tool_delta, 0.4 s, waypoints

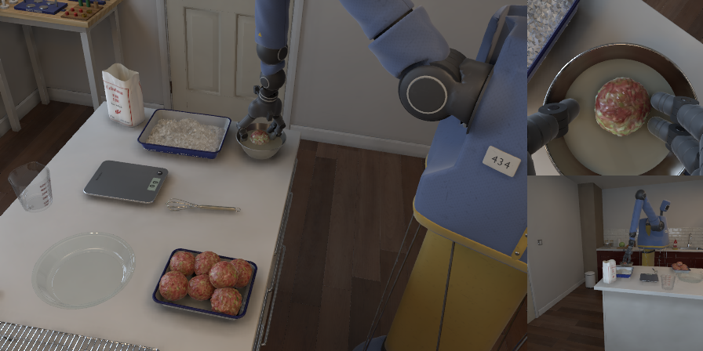R 40 922 1375, -11 96 27, 93 0 37, 77, tips 0 -51 177, 15 49 178, -15 49 178. Base. Camera 1890, 4 62 78, 100 -6 0

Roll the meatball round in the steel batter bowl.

R493500521500519500501t500500500i500500500m500500500 B500500500
